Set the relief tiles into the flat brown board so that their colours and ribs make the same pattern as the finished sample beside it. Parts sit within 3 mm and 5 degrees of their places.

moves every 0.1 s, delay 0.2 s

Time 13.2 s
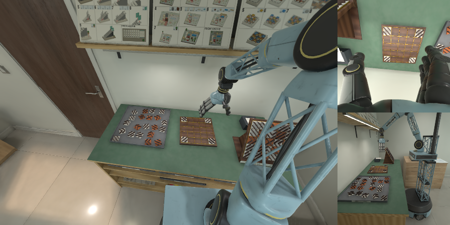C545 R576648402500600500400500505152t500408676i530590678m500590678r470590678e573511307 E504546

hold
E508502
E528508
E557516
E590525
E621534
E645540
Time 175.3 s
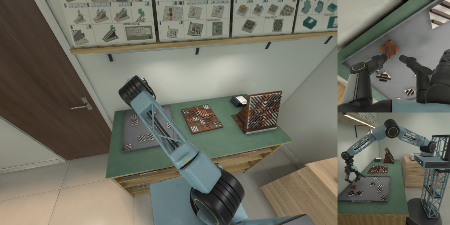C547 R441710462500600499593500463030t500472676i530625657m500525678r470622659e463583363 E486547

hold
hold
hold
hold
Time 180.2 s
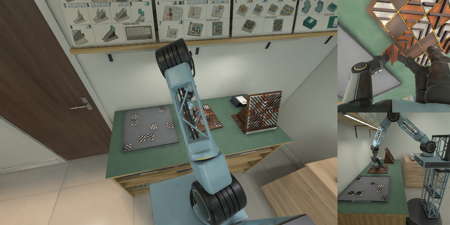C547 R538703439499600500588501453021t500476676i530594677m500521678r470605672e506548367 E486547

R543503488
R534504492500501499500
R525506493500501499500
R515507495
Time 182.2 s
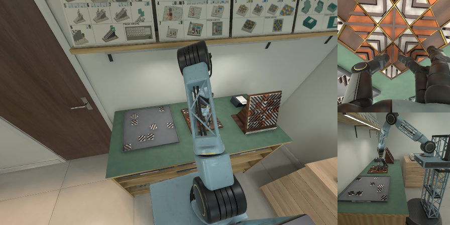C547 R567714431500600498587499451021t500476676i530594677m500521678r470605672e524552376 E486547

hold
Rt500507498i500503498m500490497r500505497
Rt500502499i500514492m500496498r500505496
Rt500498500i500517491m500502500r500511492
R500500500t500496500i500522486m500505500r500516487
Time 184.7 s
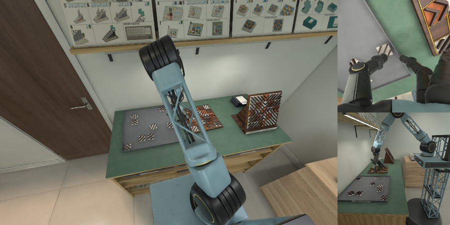C547 R509704425500600499593500463031t500471675i530624658m500526678r470625657e491543355 E486547

R446504494500496501500
R447508495500496501500
R451509495500497500500
R458508496501497500500
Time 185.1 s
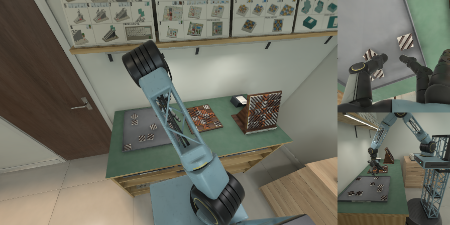C547 R487705422500600499595500468031t500471675i530624658m500526678r470625657e479545349 E486547

R467508497
R476509497500498501500
R484508498
R491507499
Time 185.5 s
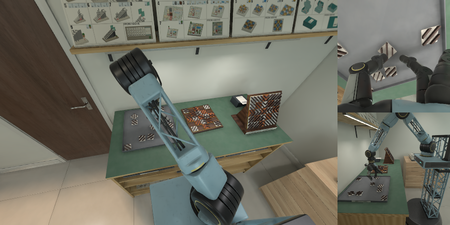C547 R469708420500600500596500472031t500471675i530624658m500526678r470625657e471550346 E486547

R496505499
hold
hold
hold
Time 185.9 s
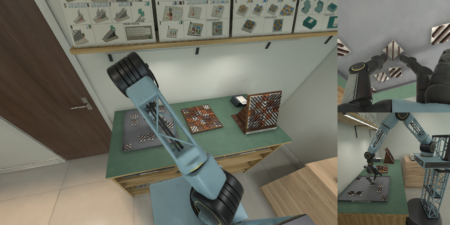C547 R464711419500600500596500473031t500471675i530624658m500526678r470625657e468552346 E486547

hold
R502506501
R503511502501499500500
R503514502
R501512502
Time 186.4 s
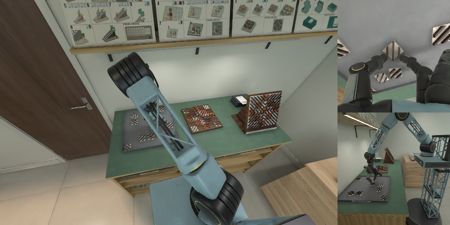C547 R465713420500600500596500473031t500471675i530624658m500526678r470625657e468553346 E486547

R501508501
R500505500
hold
hold
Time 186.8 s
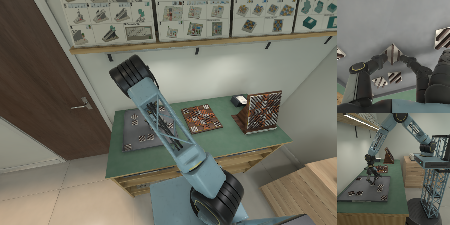C547 R465717420500600500597500474031t500471675i530624658m500526678r470625657e468556349 E486547

hold
Rt500503500m500497500
Rt500504500m500495500
hold
Rt500504500m500495500
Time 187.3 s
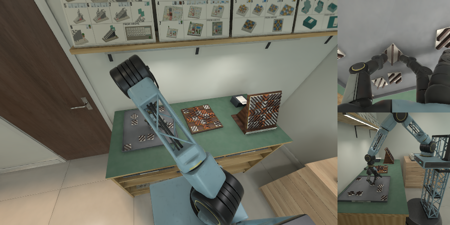C547 R465717420500600500597500474029t500473675i530624658m500525678r470625657e468556349 E486547

Rt500504500m500495500
Rt500504500m500495500
Rt500501500m500499500
Rt500503499i500500499m500494498r500499501
Rt500506498i500496503m500490496r500495504
Rt500508497i500492506m500488495r500491508
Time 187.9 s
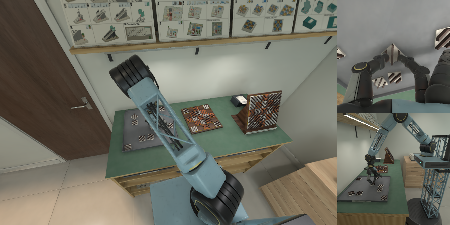C547 R465717420500600500597500474021t500476676i530624658m500520679r470625657e468556349 E486547

R500497500i500493506
R500490500i500495504r500492506
R503482502i500497502r500492506
R509477503r500492506
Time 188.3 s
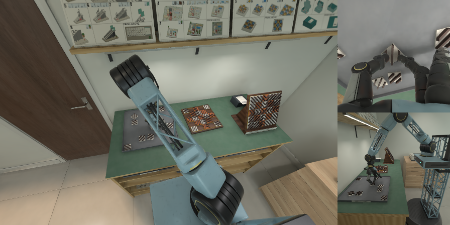C547 R465717420500600500597500474021t500476676i530612667m500520678r470617663e468555349 E486547

R518477508500501499500i500498501r500492505
R528478513500502499500i500497502r500497502
R537484518499503500500
R546489523499503500500i500496502r500498501
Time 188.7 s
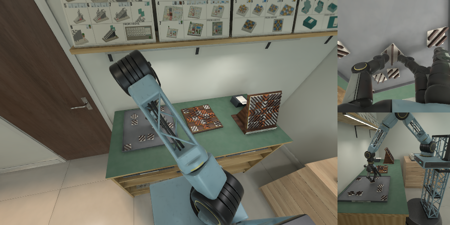C547 R468709422500600501596500473021t500476676i530609670m500520678r470608670e471550346 E486547

R551495525500503500500i500498501r500498501
R552498525500503500500
R552499525500503500500i500497502r500497501
R552500526500503500500
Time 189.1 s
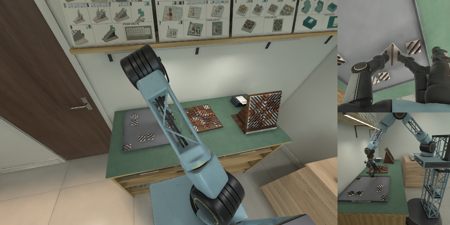C547 R485704430500600500595500470021t500476676i530605672m500520678r470605672e479548352 E486547

R552500525500503500500i500497501r500496502e523509522
R551500525500503500500r500495503
R552500525501503500500
R552499526501504500500i500496502
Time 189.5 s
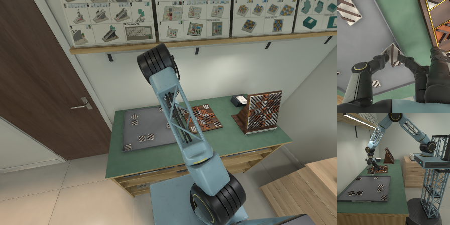C547 R506704441500600500594500465021t500476676i530602674m500520678r470602673e490551362 E486547

R553499525501504500500
R552500525500503500500
R551500525500503500500
R552499526501503500500
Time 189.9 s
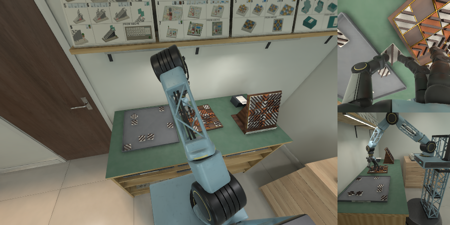C547 R527704452500600500592500461021t500476676i530599675m500520678r470598676e500555370 E486547

R552500525501503500500
R552500525501503500500
R551500525500503500500
R551499525500503500500
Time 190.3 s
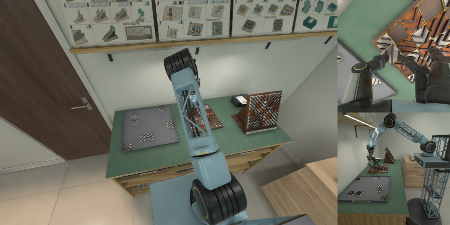C547 R549704462500600500590500457021t500476676i530597675m500520678r470597676e513561379 E486547

R549500524501503500500
R545501522501503500500
R537503517501503500500
R528505513
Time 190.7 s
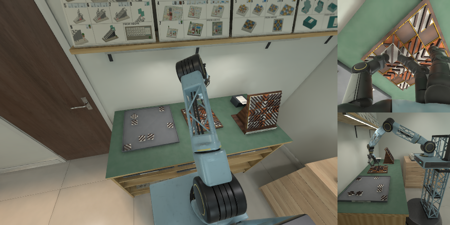C547 R569704472500600500588500453021t500476676i530597676m500520678r470597676e526570386 E486547

R519506509
R511507506
R506507503500501499500
R502506501
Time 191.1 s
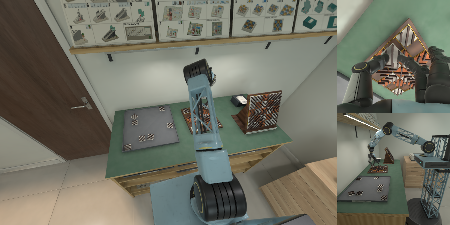C547 R581706478499600500587500451021t500476676i530597676m500520678r470597676e534576390 E486547

R500504500
R500503500
hold
hold
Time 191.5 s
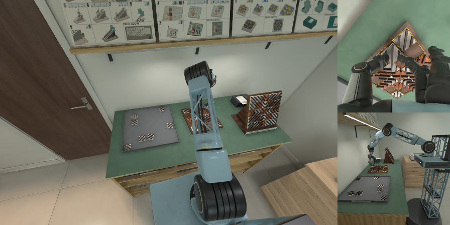C547 R583708479500600500587500450021t500476676i530597676m500520678r470597676e535579391 E486547

hold
R500504499500500501500
R499509499
R500512499
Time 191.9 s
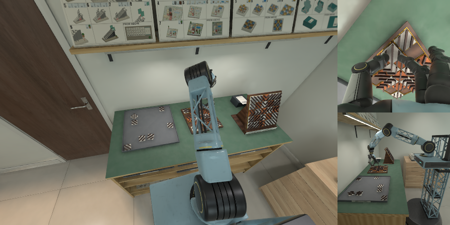C547 R583709479500600500587500450021t500476676i530597676m500520678r470597676e535579392 E486547

R499510500500499501500
R499509500
R500508500
R500505500
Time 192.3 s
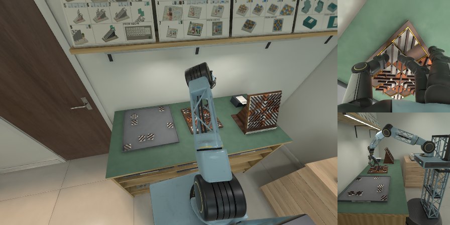C547 R583713479499600500587501451021t500476676i530597676m500520678r470597676e537581392 E486547

hold
R500501500
hold
hold
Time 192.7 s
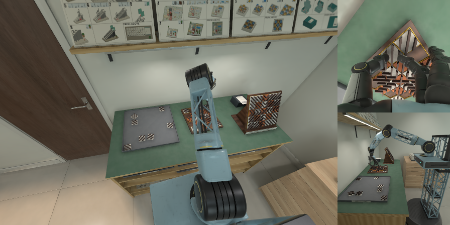C547 R583715479499600500587501451021t500476676i530597676m500520678r470597676e537583393 E486547

Rt500507497i500501499m500489496r500503498
R500500500t500503499i500512493m500496498r500512493
Rt500498500i500522486m500503500r500523484
Rt500497500i500523485m500506500r500520486
Rt500496500i500515488r500515488e496502501
R500498499t500497500i500508493r500508493
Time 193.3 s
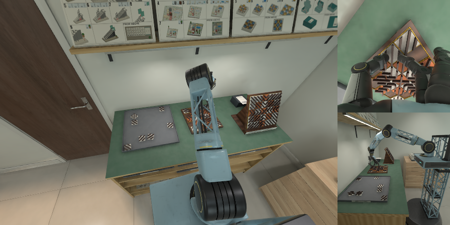C547 R583715479499600500587501451023t500475676i530613667m500521678r470613666e537583393 E486547

R500493500t500499500r500505496
R500486500
R497480498500497500500
R492478495500493500500
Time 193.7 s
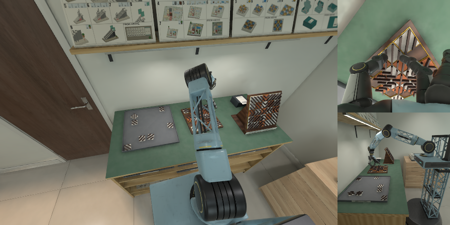C547 R583713479499600500587501451031t500472676i530624657m500526678r470625657e536583393 E486547

R485479491500486500500
R480483487500480500500
R474491482499473500500
R469497480499469499500
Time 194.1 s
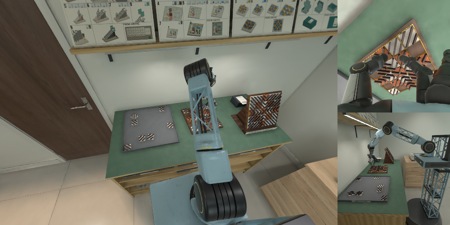C547 R579705476499600500593501464031t500472676i530624657m500526678r470625656e534575390 E486547

R466500479500467499500
R466499479500467500500
R467499478500467500500
R467500479500467500500
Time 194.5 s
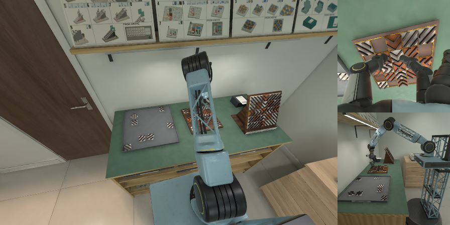C547 R566704468500600500600500507031t500472676i530624657m500526678r470625656e530565384 E486547

R467500479499467500500
R467500479499467500500
R468500478500467500500
R467500478500467500500
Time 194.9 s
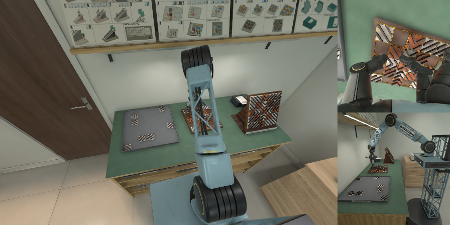C547 R553704460500600500586500552031t500472676i530624657m500526678r470625657e527556379 E486547

R467499479500468500500
R467500479499468500500
R467500479499467501500
R467500478499467501500
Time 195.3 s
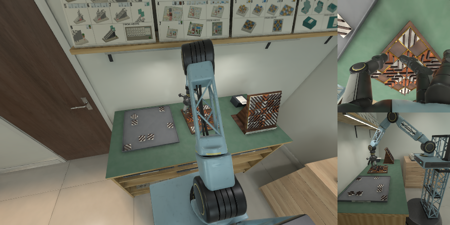C547 R539704451501600500553499585031t500472676i530624657m500526678r470625657e526549374 E486547

R467499479500467500500
R467500479500467500500
R466500479500467500500
R468501479500468500500
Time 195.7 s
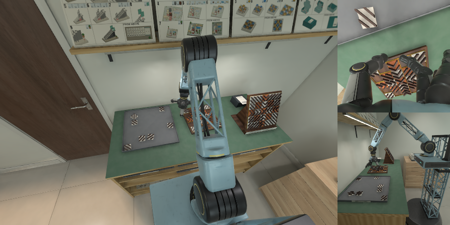C547 R526704442501600500508500600031t500472676i530624657m500526678r470625657e525544369 E486547

R468506479500468500500
R468511479499468501500
R471511481499470501500
R475508484500474500500
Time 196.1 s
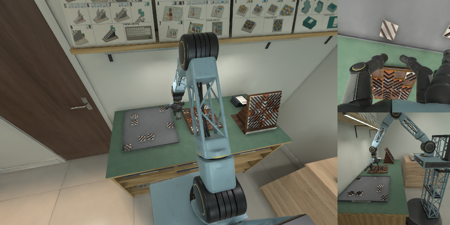C547 R513705434500600501462499592031t500472676i530624657m500526678r470625657e524541366 E486547

R479507487500480500500
R484509490500485500500
R491509495500491500500
R496508497500495501500
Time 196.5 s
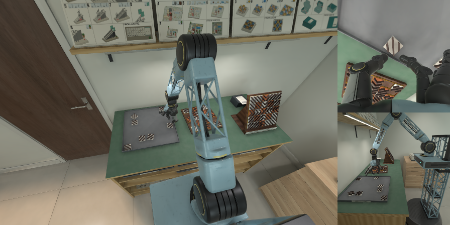C547 R503709427500600500433500574031t500472676i530624657m500526678r470625657e522541367 E486547

R498505498
R500503499500499500500
R500500500
hold
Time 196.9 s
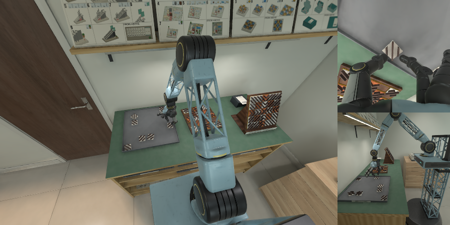C547 R501712426500600500428500569031t500472676i530624657m500526678r470625657e522543368 E486547

hold
hold
R499506499
R498511499499500500500
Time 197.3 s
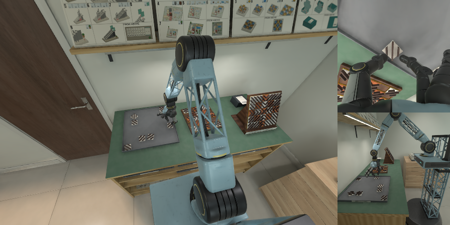C547 R501712426500600500427500569031t500472676i530624657m500526678r470625657e521543368 E486547

R499513499
R499511500
R500508499
R500505500
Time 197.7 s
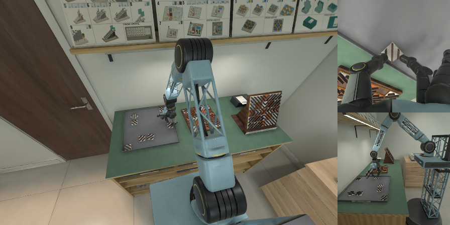C547 R500716425500600499427501569031t500472676i530624657m500526678r470625657e521546369 E486547

hold
hold
hold
Rt500504500m500497500
Rt500505500m500495500
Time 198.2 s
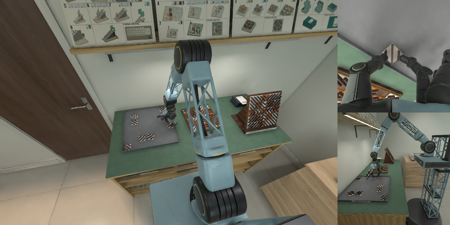C547 R500717425500600499427500569031t500472676i530624657m500526678r470625657e520547371 E486547

Rt500505500
Rt500505500m500495500
Rt500505500m500495500
Rt500501500m500499500
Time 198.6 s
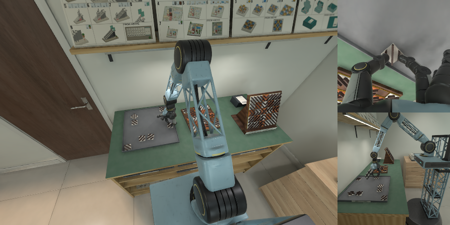C547 R500717425500600499427500569022t500476676i530624657m500522678r470625657e520547371 E486547

Rt500504499i500498502m500494498r500497502
Rt500506497i500494505m500490496r500493506
Rt500508497i500493506m500488495r500493506
Ri500492506r500492506
R500496500i500492506r500492506
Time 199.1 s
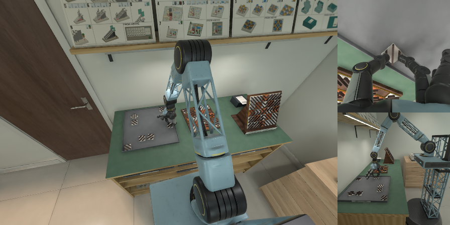C547 R500717425500600499427500569021t500477676i530621660m500521679r470621660e520547371 E486547

R500489500i500492506r500492506
R501482501500499500500i500492505r500492505
R504478502500497500500i500492505r500492505
R509477507500492500500i500492505r500492505
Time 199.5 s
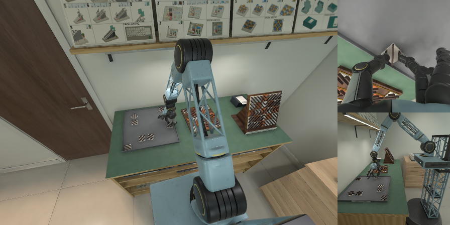C547 R500715425500600500427500569021t500477676i530611667m500521678r470611667e521546370 E486547

R514478511500487500500i500492505r500492505
R519483516500482500500i500492504r500492504
R523489519500478500500
R526494521500476500500i500495502r500495502
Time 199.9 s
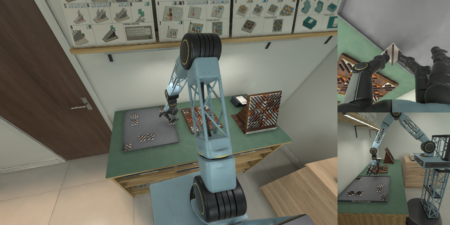C547 R504706429500600500419500558021t500477676i530602673m500521678r470602673e526541367 E486547

R527498522500476500500
R527499522500476500500
R526500522500476500500
R526500522500476500500
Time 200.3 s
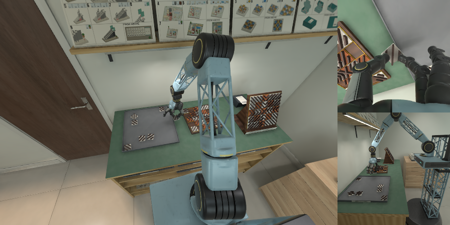C547 R515703437500600500404500528021t500477676i530596675m500521678r470596676e537542369 E486547

R526500522500475500500
R526500521500475500500
R526500522500476500500
R526500521501476501500
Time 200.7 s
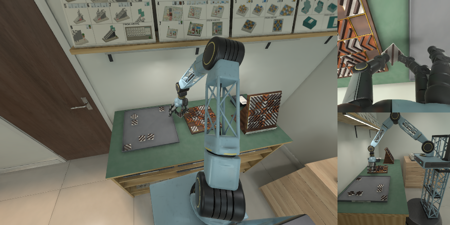C547 R525703447500600500400500493021t500477676i530596676m500521678r470596676e549547373 E486547

R526500521501475501500
R526500521500475500500
R526500522500476500500
R525501522500476500500
